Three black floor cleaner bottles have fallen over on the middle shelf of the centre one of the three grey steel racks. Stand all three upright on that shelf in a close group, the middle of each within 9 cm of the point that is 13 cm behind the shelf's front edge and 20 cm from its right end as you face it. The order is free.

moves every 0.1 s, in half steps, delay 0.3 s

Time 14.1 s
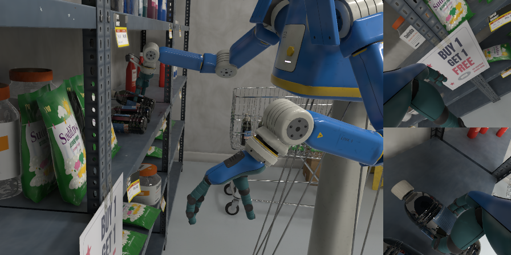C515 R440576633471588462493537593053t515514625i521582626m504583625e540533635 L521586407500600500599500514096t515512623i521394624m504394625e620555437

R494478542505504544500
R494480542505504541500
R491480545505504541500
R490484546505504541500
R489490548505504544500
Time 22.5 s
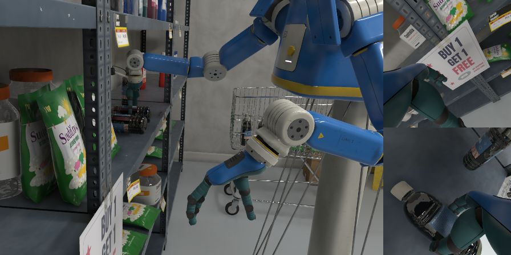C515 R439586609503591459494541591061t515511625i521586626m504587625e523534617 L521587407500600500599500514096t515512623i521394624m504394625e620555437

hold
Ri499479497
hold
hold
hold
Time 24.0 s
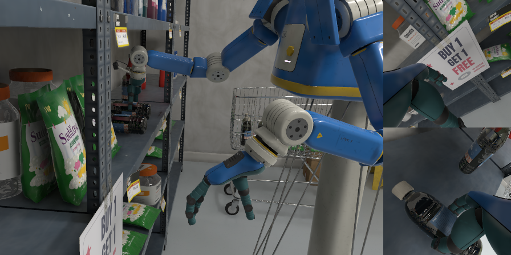C515 R439581610492592461492539592053t515514625i521582625m504583625e527535620 L521587407500600500599500514096t515512623i521394624m504394625e621555437

R525474555505508538500e579516540
R531476565506508539500e587514539
R539478572506508539500e594512537
R547478581506506539500e602508534
R551480585505506538500e606508526
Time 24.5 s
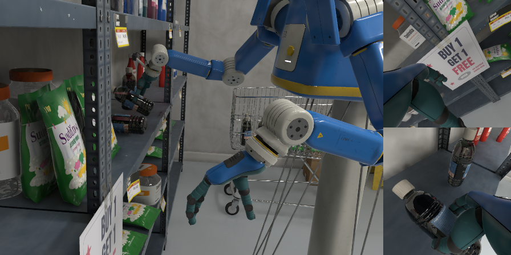C515 R442574620459585466486531594053t515514624i520582625m504583625e544540630 L521587407500600500599500514096t515512623i521394624m504394625e621555437

R553484589505508538500e605506518
R552486591506508539500e599506507
R546490591506508539500e588508498
R541492592506508539500e573512488
R529494590506508539500e552518478
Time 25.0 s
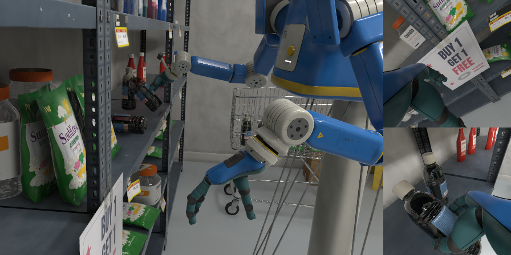C515 R452570642432568473483522596053t514514624i520582625m504583625e569542638 L521586407500600500599500514096t515512623i521394624m504394625e620555437

R519494586505508541500e530524470
R504496582505508541500e505532463
R494500576506508539500e479538456
R479502569506508539500
R470504561506508539500
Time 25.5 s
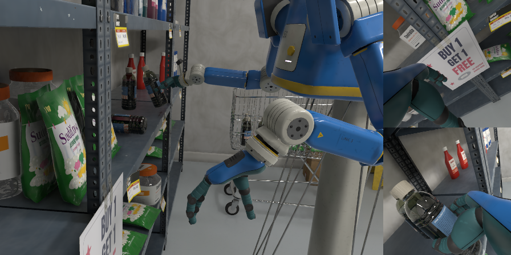C515 R458569665412542480484512598053t513514624i520582625m504583625e586545635 L521586407500600500599500514096t515512623i521394624m504394625e620555437

R462506552506508539500
R460510542505508538500
R461514528502508528500t506528494m500489498
R466516519502506520500
R481512507
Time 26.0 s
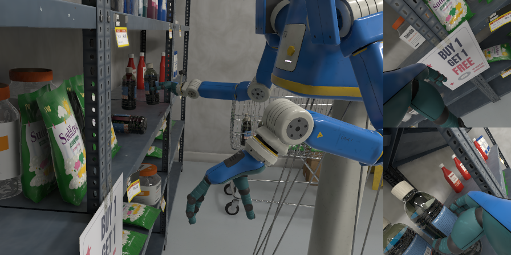C515 R450571684401509488488502599053t513514624i520582625m504583625e568555620 L521586407500600500599500514096t515512623i521394624m504394625e620555437

R494508500
R503506497
R504502498
R504500498
hold
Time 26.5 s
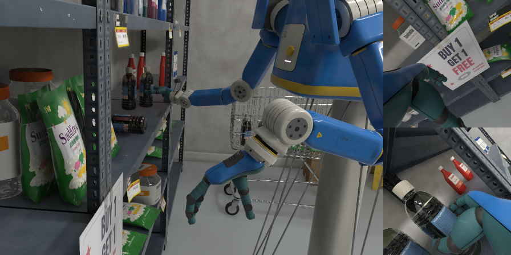C515 R445575686400500490490500600053t515514624i520582625m503583625e557555617 L521587407500600500599500514096t515512623i521394624m504394625e620555437

hold
Rt502529494i500479497
hold
R503494500500500500500
hold
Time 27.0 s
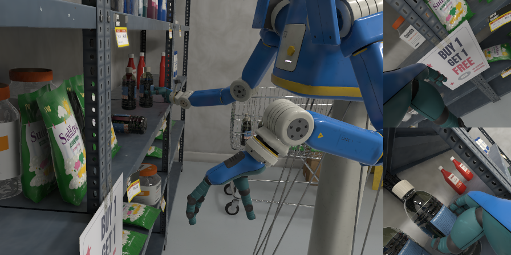C515 R445575686400500490490500600053t516514625i521582625m503583625e556554617 L521587407500600500599500514096t515512623i521394624m504394625e620555437

hold
hold
R503496500t501518497i500488499m500494499
Rt500503500i500498500m500499500
Rt500498500i500502500m500502500
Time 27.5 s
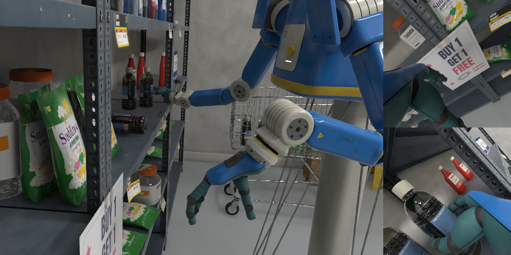C515 R445575686400500490490500600053t515514625i521582625m503583625e556554617 L521587407500600500599500514096t515512623i521394624m504394625e620555437

Rt500497500i500504500m500504500
Rt500492500i500507500m500507500
Ri500506500m500506500
Rt500496500i500502500m501502500
Rt500500499i500498500m501498500
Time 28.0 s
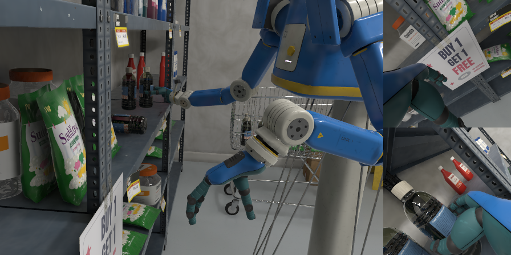C515 R445575686400500490490500600064t515508625i521587626m503587625e556554617 L521587407500600500599500514096t515512623i521394624m504394625e620555437

Rt500502500
Rm500498500
R513498497t500492500i500508500m500508500
R535498495t500492500i500509500m500509500
R562500495498500499500
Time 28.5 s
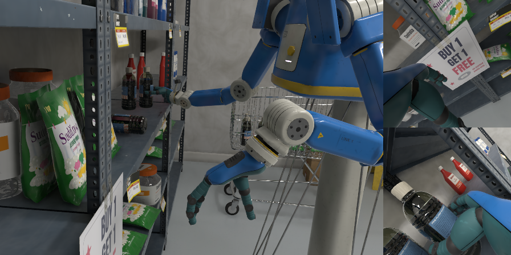C515 R445575686400500490490500600068t515506625i521589626m504589625e556554617 L521587407500600500599500514096t515512623i521394624m504394625e620555437

R583496491495500491500i500501500m500501500
R579488477493498481500i500499500
R551482446489498470500
R521478413487498466500
R504476389487498468500e559498498
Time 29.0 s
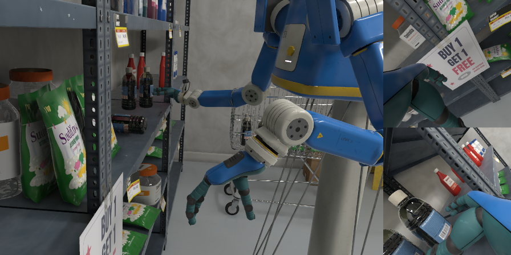C515 R459575684401507490490503599084t515498625i521597626m504597625e574557617 L521587407500600500599500514096t515512623i521394624m504394625e620555437

R501478381489498473500e542502488
R501478381491498477500e525506479
R504478380492498478500e512510473
R504480383492498478500e503514469
R501482381492498478500e491516464
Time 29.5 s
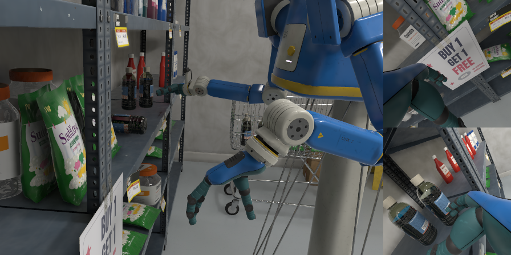C515 R462572662405529488492515599084t515498625i521596626m504596625e587557617 L521587407500600500599500514096t515512623i521394624m504394625e620555437

R494484380491498479500e478518461
R490486382493498481500e468518457
R485488383493498481500e456518456
R484490382493498481500e449516455
R480492381491498479500e440508476
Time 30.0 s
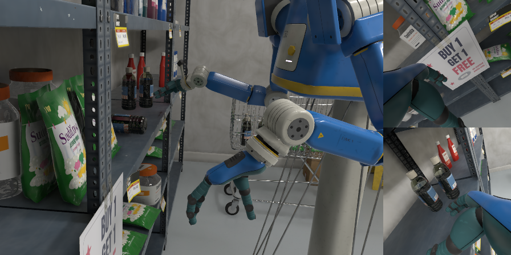C515 R462569632412545485495523597084t515498625i521596626m504596625e587561608 L521587407500600500599500514096t515512623i521394624m504394625e620555437

R475494383491498479500e433502480
R474496384492498478500e423498480
R473498386491498477500e414496478
R471498385489498475500e406490476
R468500389489498473500e398482475
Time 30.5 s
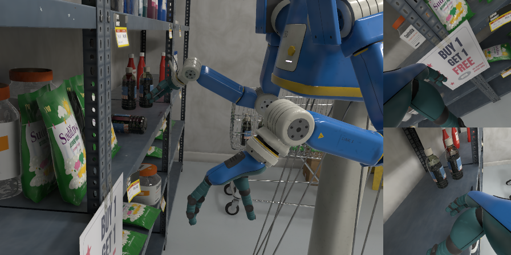C515 R458568602421558480498530595084t515498625i521596626m504596625e574564599 L521587407500600500599500514096t515512623i521394624m504394625e620555437

R467498396487498468500e395472469
R471498416487498466500e401468475
R483496449489498473500e429474482
R493496481493500481500
R500496497
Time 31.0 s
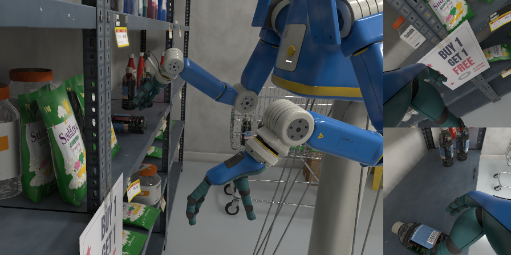C515 R450569572439575473506538592084t515498625i521596626m504596625e546559591 L521587407500600500599500514096t515512623i521394624m504394625e620555437

hold
hold
hold
hold
hold
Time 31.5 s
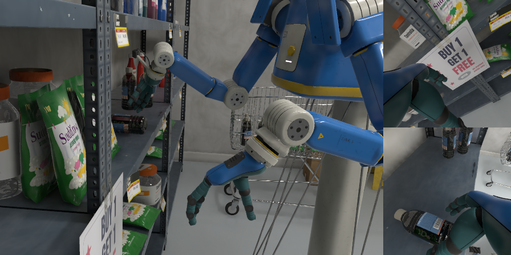C515 R449569569446579471510540591084t515498625i521596626m504596625e541557590 L521587407500600500599500514096t515512623i521394624m504394625e620555437

hold
R502500504
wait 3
R488508511499496492500
R475522518497492485500
R463538516496488476500
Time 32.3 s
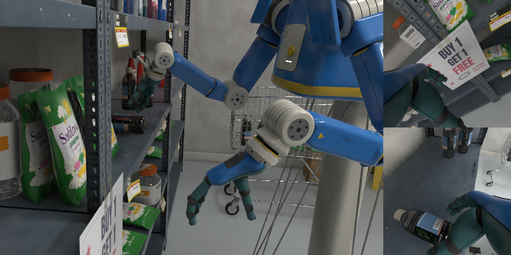C515 R449569569446579471510540591084t515498625i521596626m504596625e541557590 L521587407500600500599500514096t515512623i521394624m504394625e620555437

R464546509496486473500
R470550501496486471500
R481550497496486471500t500504500i500496500m500495500
R491540495498488477500
R498526496497492485500t500501500i500499500m499500500
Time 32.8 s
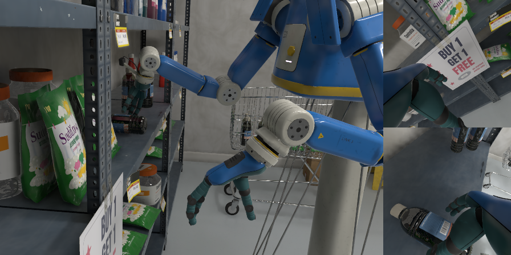C515 R442578572463586465509541591084t515498625i521596626m504596625e535553590 L521587407500600500599500514096t515512623i521394624m504394625e620555437

R501512498t500507500i500496500m500498500
Rt499500500i500501500m500499500
Rt500508501i500496501m500496500
Rt500514501i500492501m500495500
Rt501525499i500485500m500492499
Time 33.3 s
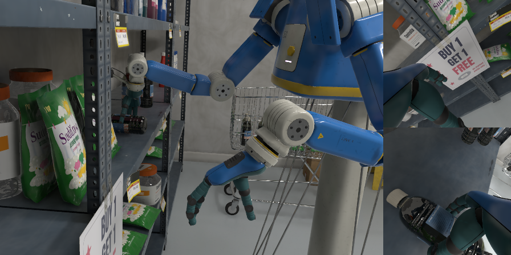C515 R441586570479590461509541591074t515503625i521591626m504592625e528549587 L521587407500600500599500514096t515512623i521394624m504394625e620555437

Rt502529496i500483499m500491499
Rt502528496i499483499
R502498504t502530494i499479497m500489498
Rt502530493i499478496m500487498
Rt502530493i500477496m500486498
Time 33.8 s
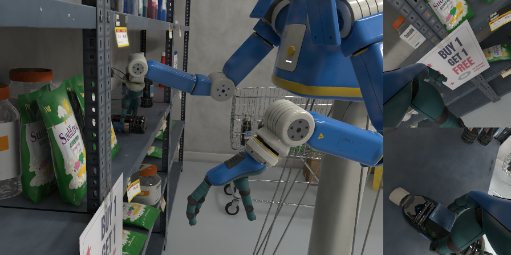C515 R441586570479590461509541591060t515512625i521586626m504587625e528549587 L521587407500600500599500514096t515512623i521394624m504394625e620555437

hold
hold
hold
hold
hold
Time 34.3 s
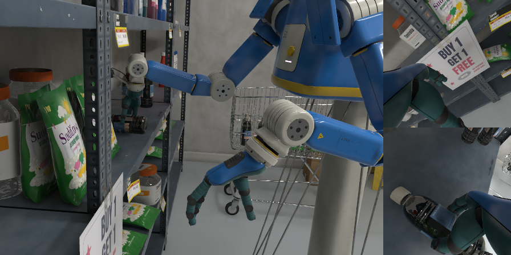C515 R441586570479590461509541591053t516514625i521582625m504583625e528549588 L521587407500600500599500514096t515512623i521394624m504394625e620555437

R502494501
hold
hold
R502478501502500504500
R503462503503500513500
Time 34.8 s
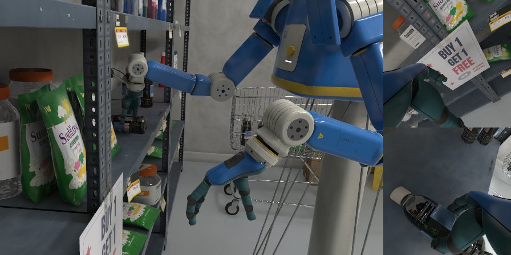C515 R441586570479590461509541591053t516514625i521582625m504583625e528549588 L521587407500600500599500514096t515512623i521394624m504394625e620555437

R505454507504500524500e522512521
R511454515504502532500
R514462530506502536500
R515468541506502539500
R516474555506502539500
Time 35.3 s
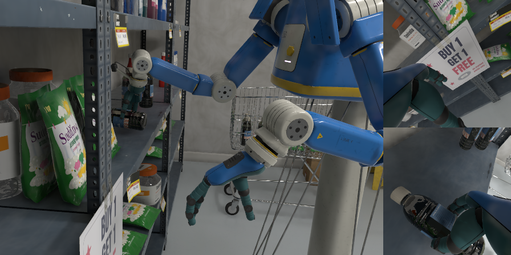C515 R441579571467587463504540592053t515514625i521582625m504583625e532552591 L521587407500600500599500514096t515512623i521394624m504394625e621555437

R516476565505502538500
R515478578505502538500
R516480587506502539500e576512556
R518482594506502539500e579506558
R520484600506502539500e583502554
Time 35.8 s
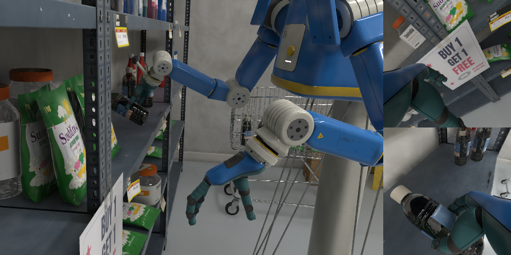C515 R442574583442575468494536593053t515514624i521582625m504583625e545557599 L521587407500600500599500514096t515512623i521394624m504394625e621555437

R519486605505502538500e581498547
R518488606505502538500e576496540
R518490609506502539500e571494533
R518492609506502539500e566494524
R518494606506502539500e553496511
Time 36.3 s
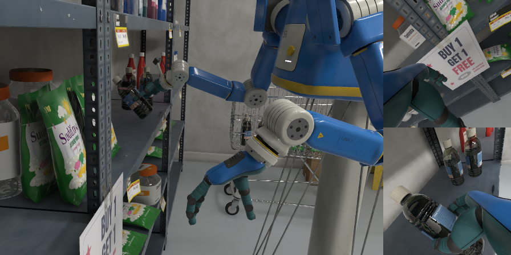C515 R445570608420553471485528595053t514514624i521582625m504583625e565559612 L521587407500600500599500514096t515512623i521394624m504394625e620555437

R516494605506502539500e541502498
R516498599506502539500e525510482
R514500595506502539500e507516464
R513502587506502539500e485522446
R513502578506502539500
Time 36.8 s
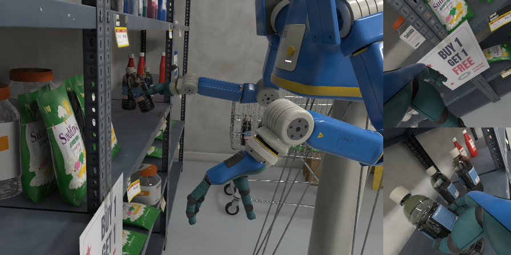C515 R448569637406522475478515596053t514514624i521582625m504583625e581558617 L521587407500600500599500514096t515512623i521394624m504394625e620555437

R512508567505502538500
R509512557505502538500
R508516543504502529500t505529493m501489498
R506516531503502521500
R504512517501502511500
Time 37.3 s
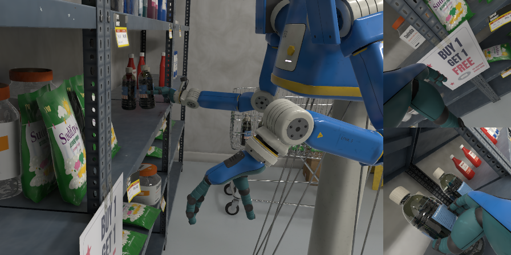C515 R450571657403492476476503597053t513514624i521582625m504583625e572563603 L521587407500600500599500514096t515512623i521394624m504394625e620555437

R503510505
R503508500
R504504498
Rt506529494
hold
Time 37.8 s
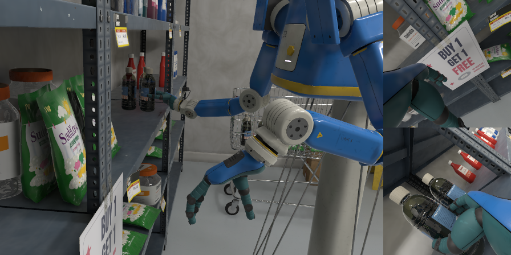C515 R450575662404483477476500597053t514514624i521582625m504583625e564562601 L521587407500600500599500514096t515512623i521394624m504394625e620555437

hold
hold
R503498500t502515498i499490499m500495499
Rt499500500i500499500m500499500
Rt500498500i500502500m500502500
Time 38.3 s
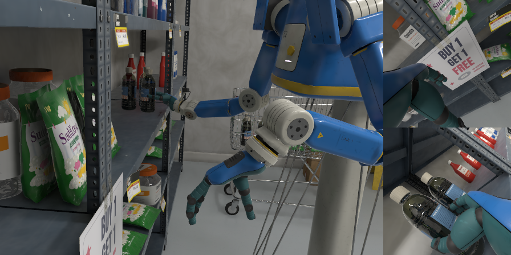C515 R450576662404483477477500597053t516514624i521582625m504583625e564562601 L521587407500600500599500514096t515512623i521394624m504394625e620555437

Rt500497500i500504500m500504500
Rt500492500i500507500m500507500
Ri500506500m500507500
Rt500496500i500502500m500503500
Rt500501500i500498500m500497500
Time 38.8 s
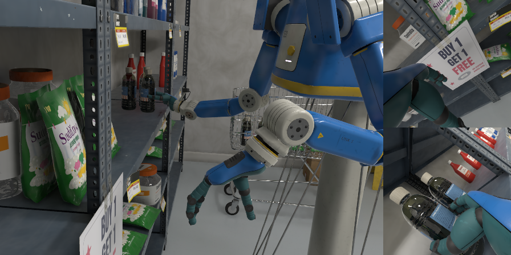C515 R450576662404483477476500597062t515510624i521586625m504587625e563562601 L521587407500600500599500514096t515512623i521394624m504394625e620555437

Ri500497500
hold
Ri500498500
Ri500498500
R511496499t500497500i500501500m500501501
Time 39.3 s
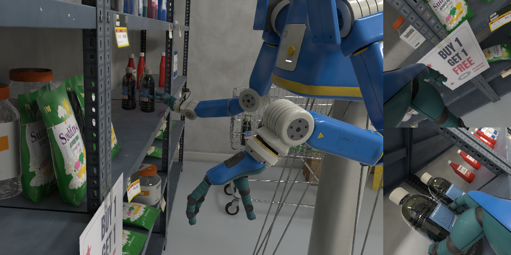C515 R451576662404483477477500597069t515505625i521589625m504589625e564562601 L521587407500600500599500514096t515512623i521394624m504394625e620555437

R530492502i500502500e524506494
R553490508m500502500e546510494
R575486513
R585484514t500494500i500506500m500506500
R589484515m500505500
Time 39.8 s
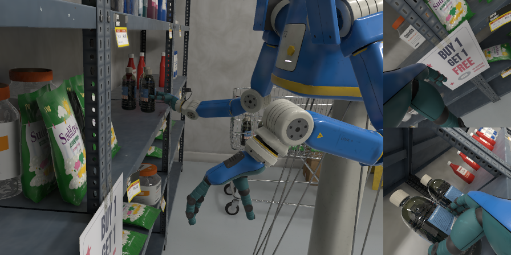C515 R455575663404483477477500597072t515503625i521590625m504591626e568563600 L521587407500600500599500514096t515512623i521394624m504394625e620555437

R587484515t500496500i500504500
R587486515
R576486512
R562488510
R539490507
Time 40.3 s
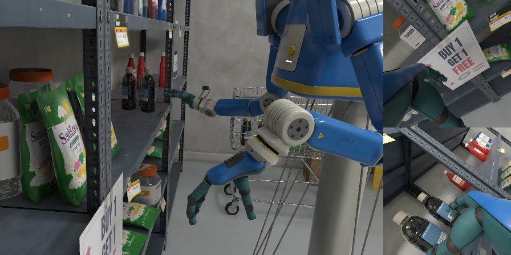C515 R474572666404483477477500597083t515497625i521596625m504596626e584564601 L521587407500600500599500514096t515512623i521394624m504394625e620555437

hold
R504498501
hold
hold
hold
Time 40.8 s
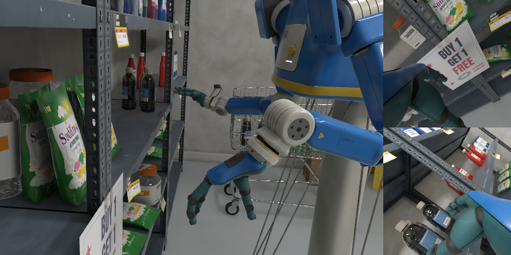C515 R485571668404483477476500597084t515497625i521596625m504596625e596562602 L521587407500600500599500514096t515512623i521394624m504394625e620555437

hold
hold
R501500498
hold
hold
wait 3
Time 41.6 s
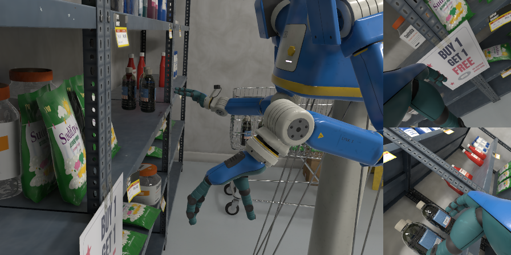C515 R485571668404483477477500597084t515497625i521596625m504596625e595562602 L521587407500600500599500514096t515512623i521394624m504394625e620555437

hold
hold
hold
hold
hold
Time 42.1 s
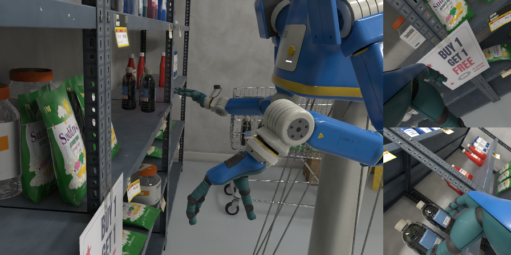C515 R485571668404483477477500597084t515497625i521596625m504596625e595562602 L521587407500600500599500514096t515512623i521394624m504394625e620555437

hold
hold
hold
hold
hold
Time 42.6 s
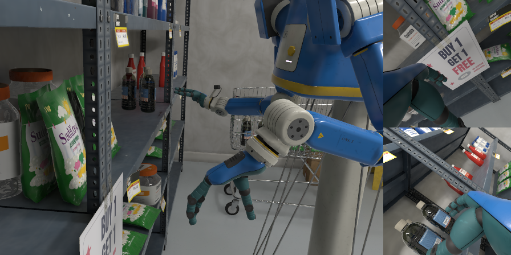C515 R485571668404483477477500597084t515497625i521596625m504596625e595562602 L521587407500600500599500514096t515512623i521394624m504394625e620555437

done
